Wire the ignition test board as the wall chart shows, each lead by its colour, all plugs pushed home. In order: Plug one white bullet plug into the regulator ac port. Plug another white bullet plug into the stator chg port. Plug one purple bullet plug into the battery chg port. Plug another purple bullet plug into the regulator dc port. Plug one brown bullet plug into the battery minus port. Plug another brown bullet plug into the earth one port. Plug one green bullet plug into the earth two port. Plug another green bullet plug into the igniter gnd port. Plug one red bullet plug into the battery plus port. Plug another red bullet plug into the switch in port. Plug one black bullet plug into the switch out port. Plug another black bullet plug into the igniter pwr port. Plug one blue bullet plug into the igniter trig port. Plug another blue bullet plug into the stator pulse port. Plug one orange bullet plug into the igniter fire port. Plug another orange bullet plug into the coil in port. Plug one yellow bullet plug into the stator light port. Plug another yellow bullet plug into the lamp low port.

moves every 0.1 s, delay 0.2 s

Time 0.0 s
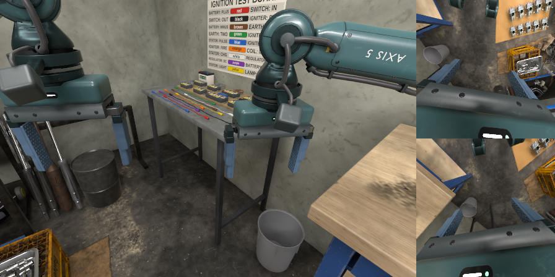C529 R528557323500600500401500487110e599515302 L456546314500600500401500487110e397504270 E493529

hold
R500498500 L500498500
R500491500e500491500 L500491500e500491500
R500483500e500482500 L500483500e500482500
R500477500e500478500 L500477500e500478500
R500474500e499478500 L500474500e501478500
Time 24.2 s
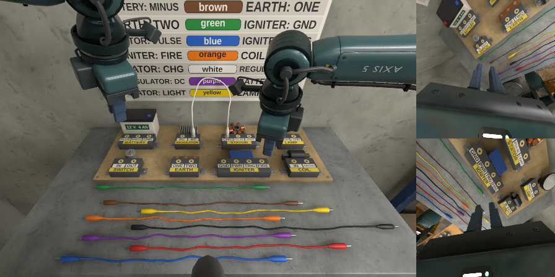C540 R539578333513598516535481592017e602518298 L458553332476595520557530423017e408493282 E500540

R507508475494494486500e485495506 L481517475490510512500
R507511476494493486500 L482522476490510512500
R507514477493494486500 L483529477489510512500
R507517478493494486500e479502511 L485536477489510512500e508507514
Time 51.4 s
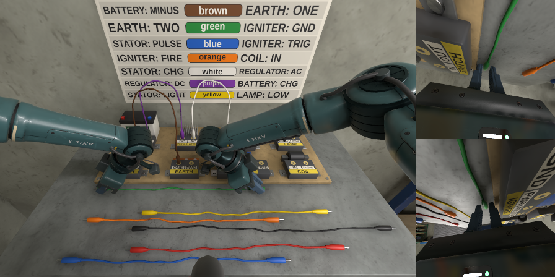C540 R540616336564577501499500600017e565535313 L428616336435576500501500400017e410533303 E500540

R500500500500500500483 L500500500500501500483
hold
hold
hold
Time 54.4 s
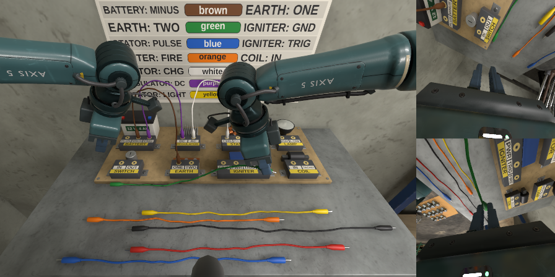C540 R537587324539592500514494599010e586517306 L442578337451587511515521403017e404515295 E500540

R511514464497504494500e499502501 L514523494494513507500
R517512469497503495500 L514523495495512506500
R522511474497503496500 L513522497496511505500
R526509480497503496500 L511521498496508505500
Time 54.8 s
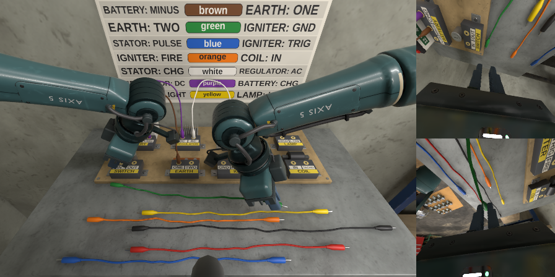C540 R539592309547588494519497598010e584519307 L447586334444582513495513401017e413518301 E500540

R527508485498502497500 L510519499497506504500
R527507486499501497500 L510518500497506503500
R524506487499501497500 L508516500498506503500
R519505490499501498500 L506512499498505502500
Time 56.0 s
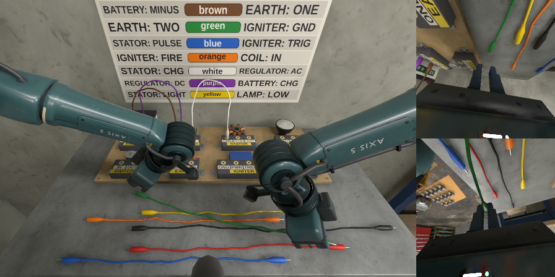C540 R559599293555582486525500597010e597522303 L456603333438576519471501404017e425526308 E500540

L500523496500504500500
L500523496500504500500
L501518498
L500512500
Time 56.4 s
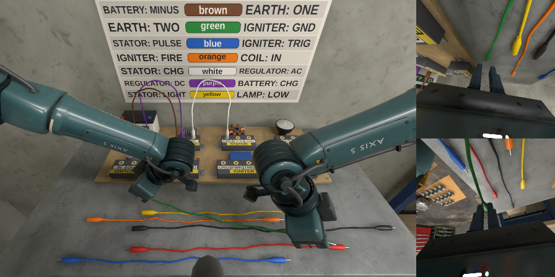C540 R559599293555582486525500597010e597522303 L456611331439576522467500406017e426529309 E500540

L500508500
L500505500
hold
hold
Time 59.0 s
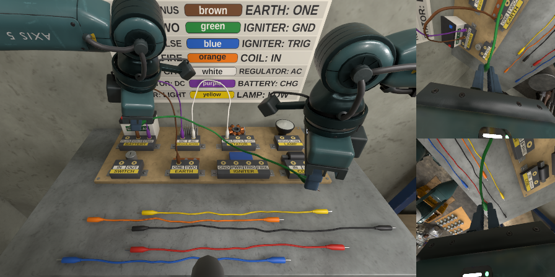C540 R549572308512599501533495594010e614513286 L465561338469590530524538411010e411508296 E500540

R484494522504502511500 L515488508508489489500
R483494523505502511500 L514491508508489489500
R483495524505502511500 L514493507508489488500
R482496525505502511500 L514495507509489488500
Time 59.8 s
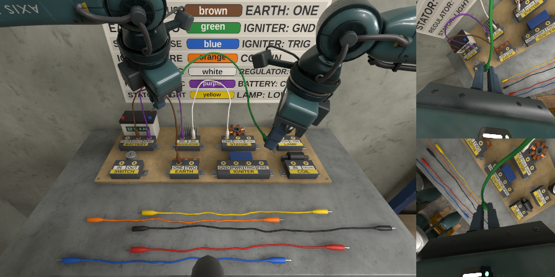C540 R534566328479597515540495592010e614517288 L478552344488588546567541438010e413506296 E500540

R483501524505502511500e498508505 L513502507508489488500
R483503523505501511500e498510506 L513504507508489488500
R484505522505501511500 L513508507508489488500
R485507521505502511500 L512512507508489488500
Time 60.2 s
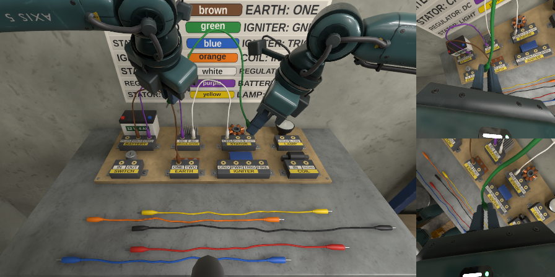C540 R526566339464591522543496590010e612519291 L484551348494583555583535456010e415507297 E500540

R486511520504502512500 L510518507508488488500
R487516518504502511500 L509525506508488489500e507511508
R490524514505502510500 L507535505507489489500e506515509
R493530509505501510500 L504544504507490490500
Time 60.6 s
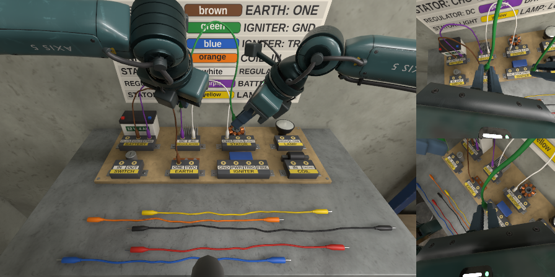C540 R519569349449581528546497589010e611526294 L489557351498576565594523476010e417510300 E500540

R496534505503501509500 L501550503506492491500
R498536502502501507500 L499550502505493492500
R498534500503501505500e503517499 L499548501504494493500
R499531500503501505500e502515499 L499544501504495494500e503516506
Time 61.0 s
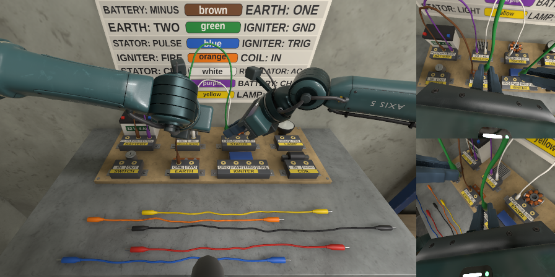C540 R516581353439571534548499588010e613535294 L491575353498569572599510493010e419520305 E500540

R500528500502501504500 L499538501503496496500e505524505
R500524500501500503500 L499530501502496497500e502528504
R499517500 L499521500e504517503
R500512500 L500513499e503508501
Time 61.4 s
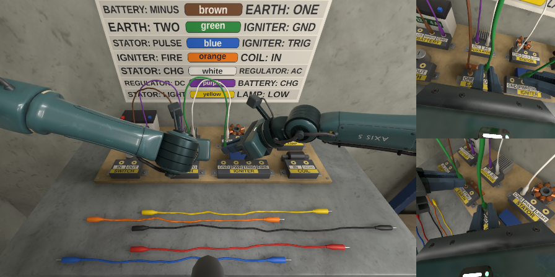C540 R515595353434565538549499587010e613542294 L490594354498564576600502501010e421531308 E500540

R501506500 L500506500
L500502500
L500498500
hold
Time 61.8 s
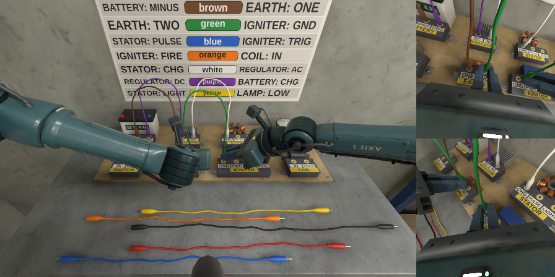C540 R515600353433564537549500587010e613545294 L490600354498564577600500503010e422535309 E500540

hold
hold
R499502501 L501501501
R499504501 L501503502
R500507500 L501506501
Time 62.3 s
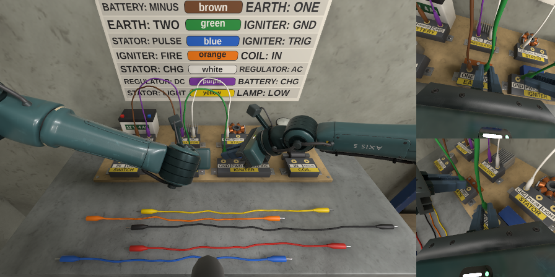C540 R515599353433564538549500587010e613545294 L490600354498564577600500503010e422535309 E500540

R500509500 L500508500
R500506500
L500503500
hold
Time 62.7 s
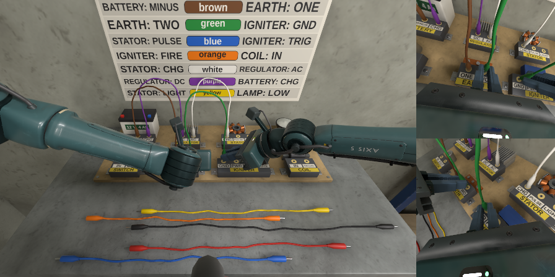C540 R515602354433564538549500587010e613546294 L490602355498564577600500503010e423537309 E500540

hold
R500507500 L500508500499500500500
R500514500499500499500 L500515500498500500500
R500518500498500498500 L500518500497500500500
R500520500498500497500 L500520500
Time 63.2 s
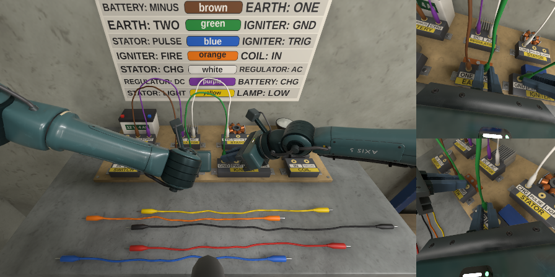C540 R515603354433564538549500587010e613547294 L490603355497563577600500503010e423538309 E500540

R500519500 L500518500
L500518500495501500500
hold
hold
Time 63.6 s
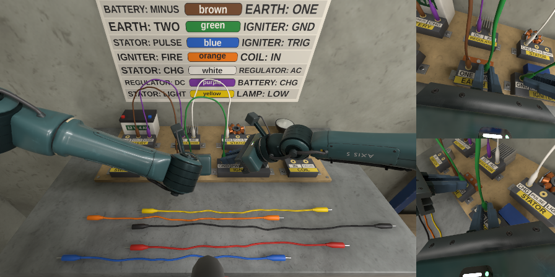C540 R515605355433563539549498587010e612548296 L490605356497562578600500504010e424540311 E500540

hold
R500514500497500497500 L500513500495501500500
R500510500497500498500 L500509500496501500500
R500505500e498500502 L500504500e500496500
R500501500498500499500e500496501 L500500500498500500500e500494501
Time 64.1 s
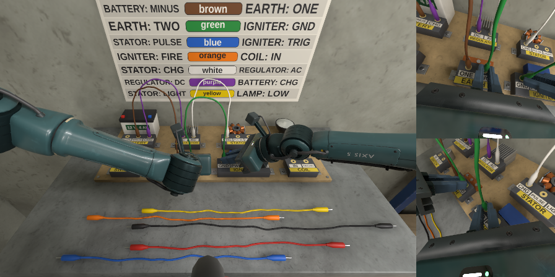C540 R515605355433563539549498587010e612548295 L490605356497562578600500503010e423540311 E500540

R500500500 L500499500
hold
hold
hold
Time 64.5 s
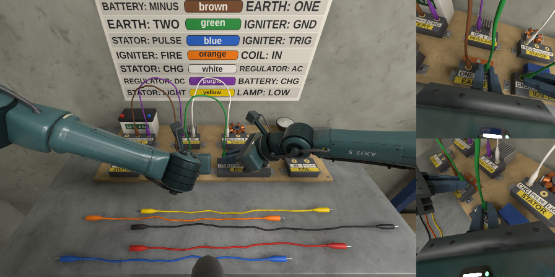C540 R515604354433564538549500587010e613547294 L490604354497564577600500503010e423538309 E500540

R500500500500500500510 L500499500500500500510
R500500500500500500507 L500499500500500500507
hold
R500500500
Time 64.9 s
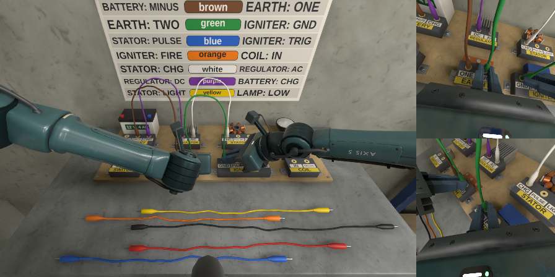C540 R515604354433564538549500587013e612547294 L490604355497564577600500503013e423538309 E500540

hold
R504494497 L500495495
R511485494 L500486487
R517476491500500499500 L500472481499501501500
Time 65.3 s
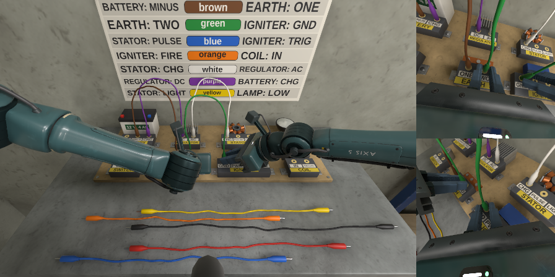C540 R515604354433564538549500587017e612547294 L490604355497564577600500503017e423538309 E500540

R519471489499499497500 L499460479497502503500e493472495
R516472489499499495500 L498453483496504505500e492464492
R511476491498498493500 L497450488494505506500e490464489
R509479492497498491500 L495449491493506507500e489464486
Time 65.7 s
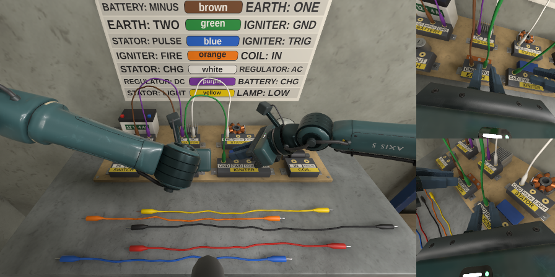C540 R522595350434566537549499587017e619542289 L490592347498565576600502501017e421531308 E500540

R509480492497498489500 L495450493492507508500
R510483491497497488500 L495456492491508509500
R511486489496497487500 L494464490490509511500
R512490488496497486500 L494474489489510511500
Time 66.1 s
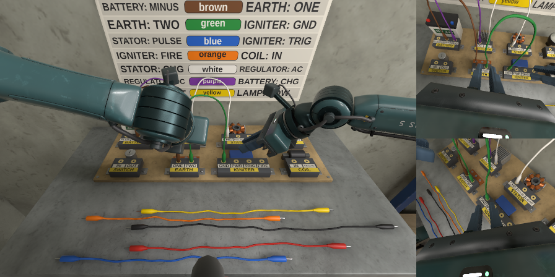C540 R527585346443575533546496589017e620535287 L489570342497573569599512491017e417515302 E500540

R512493488496497486500 L494481489489510511500
R512495488496497486500e494485503 L494486489489510511500
R513496488496497486500e493484503 L494490489489510511500
R513497488496497486500e493486503 L493493488489510511500
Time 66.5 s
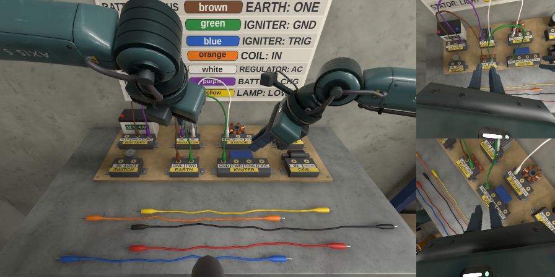C540 R532580341458587526540492591017e619528287 L486557337495582556593524474017e415508298 E500540

R513498487496496486500e492488504 L493495488489510511500
R513498488496496486500 L493496489489510511500
R513499487496497486500 L493498488489510511500
R513500487496497486500 L493500488489509511500
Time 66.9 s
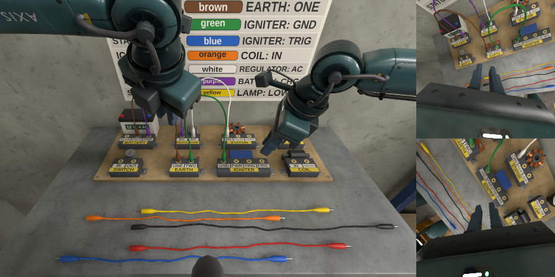C540 R537578335477595519534490594017e616522288 L483553332488590543583533455017e416505297 E500540

R513500487496497486500 L493501488489509511500
R514500487496497486500 L493502487489510512500e508492499
R515501486496497486500 L492504487489510512500e509487496
R515503485496497486500 L492506487489510511500e509486495
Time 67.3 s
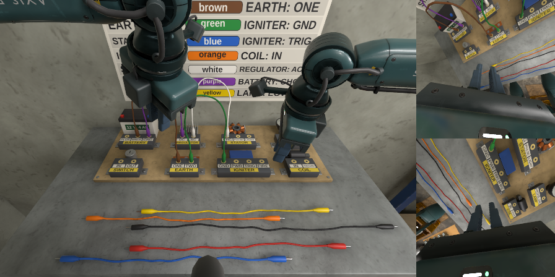C540 R543578330497599513527489596017e613518290 L480553327478593529569536437017e418504297 E500540

R515504485496497486500 L492509486488510511500e509489496
R516505485496497486500 L491513485488510511500e510490497
R517507484496497486500 L491515485489509511500e511492498
R517509483496497486500 L491519484489509511500e510499503
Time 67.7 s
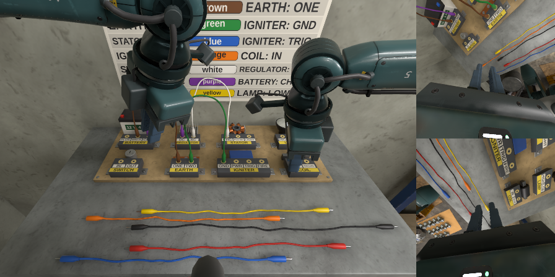C540 R550579323517598507520489597017e609515291 L477556320466592518552534421017e423498296 E500540

R518511482496497486500 L491524482489510511500e511503506
R519515480496497486500 L490530482489510510500e514501506
R520518479496497486500 L490536481489510510500e516506509
R522521478496497486500 L489542479488510511500e518515514
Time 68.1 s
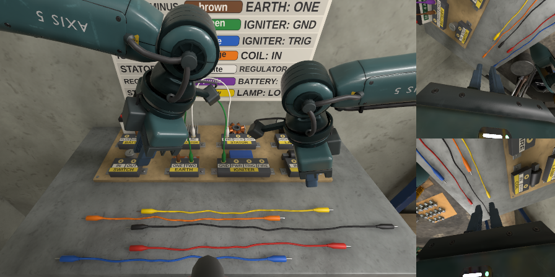C540 R558583316538592503513491599017e607514293 L473564313453588508534527410017e428497297 E500540

R522523478496497487500 L489545479489510511500
R522524478496497487500 L490546479489510510500
R521523478496497487500e490511511 L490546479489509510500
R518520481496497489500e490510510 L491540482491508508500
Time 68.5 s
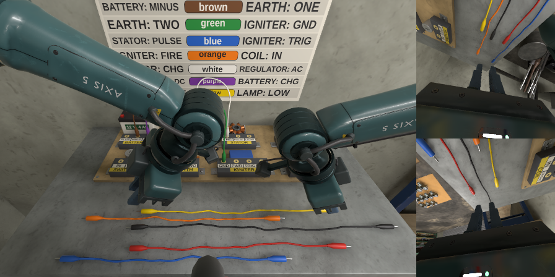C540 R567592306556583500507495600017e604517296 L469582305439580502516514402017e436503302 E500540

R513515486497498492500 L494529487494506506500
R508508491499499495500 L497517493496503503500
L499506498
L500501499500500500500
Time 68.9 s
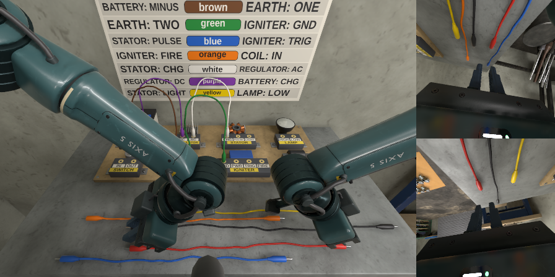C540 R575601298569572499503499600017e601521300 L465599297430571500502502400017e445515309 E500540

hold
R500501500 L500500500
R500510500 L500509500
R500523500 L500522500
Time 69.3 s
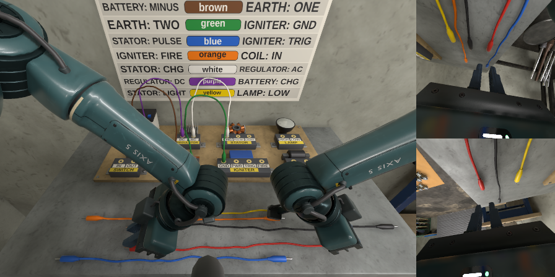C540 R576601297571571499502499600017e600522301 L465601296429570499502501400017e446517309 E500540

R500526500 L500526500
R500522500 L500522500
R500517500 L500517500
R500513500 L501513500
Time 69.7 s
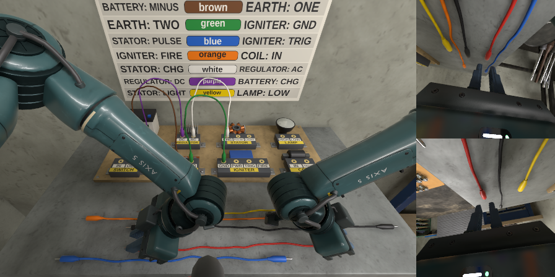C540 R576609297571571499502499600017e599527303 L465609296429570499502501400017e448522311 E500540

R500508500 L501508500
hold
hold
R500500500500500500483 L500500500500500500483
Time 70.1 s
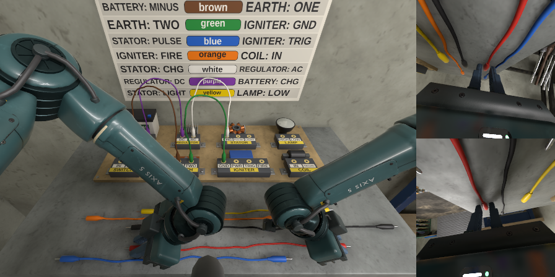C540 R576615297571571499502499600017e597531304 L465615296429570499502501400017e449526312 E500540

hold
hold
hold
hold
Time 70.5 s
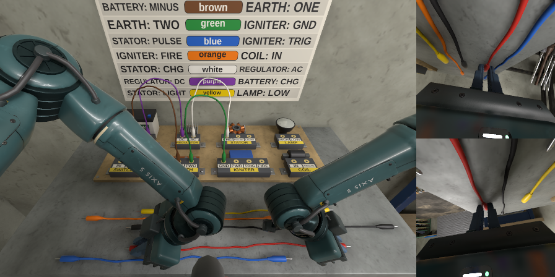C540 R576615297571571499502499600011e597531304 L465615296429570499502501400011e449527312 E500540

hold
R496493501501502503500 L499492502502498497500
R492485503503504507500 L498484505504496494500
R488476505506505510500 L496476508506494490500
R485470507508507512500 L496471510508492488500
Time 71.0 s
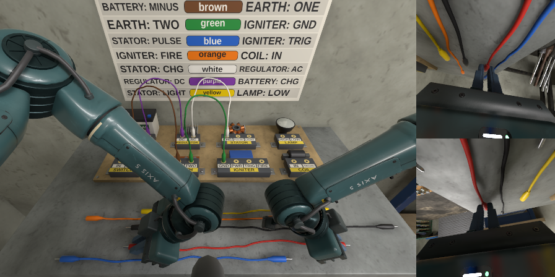C540 R575613298568573498504498600010e598530304 L464612297431573499504503400010e448525311 E500540

R484467508508508513500 L496468512509490488500
R483466508508508514500e518478480 L496467513510490487500
R481467509508508514500e513480482 L495468513510491487500
R478469510508508513500 L495470515509491487500
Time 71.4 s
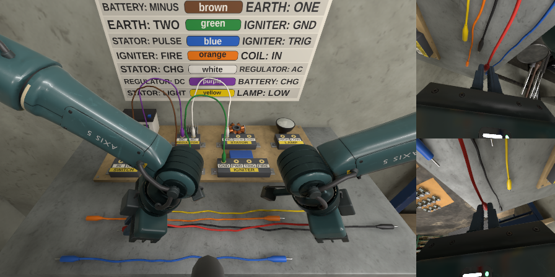C540 R568600301553585501516489598010e606522297 L463599302445584502518514403010e433513307 E500540

R473473513507508513500 L494473519509491487500e463484475
R466477515507508513500 L492476522509491488500
R460480516508507514500 L491480525509491488500
R456483518509507514500 L491483528509491487500
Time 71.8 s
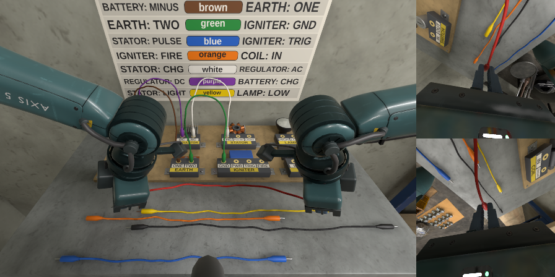C540 R557586306535593506531482593010e610515291 L460586309463592508535522409010e415504296 E500540

R452485519508508513500e479491512 L490485530510491487500
R449488520507507513500e474491514 L489487532510491488500
R448490521508507513500 L488490532509491488500
R448492521508507513500 L489492532508492488500
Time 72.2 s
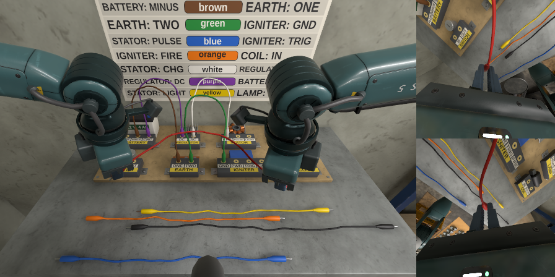C540 R537579313517597515545479587010e602511295 L455579321479596518552526419010e401505287 E500540

R448493520507506512500 L489493532508493489500
R448495520507506511500 L488494532508492490500
R448496520507506511500 L488496532508492490500
R448497520507506511500e465500510 L489497532508493490500e491508493
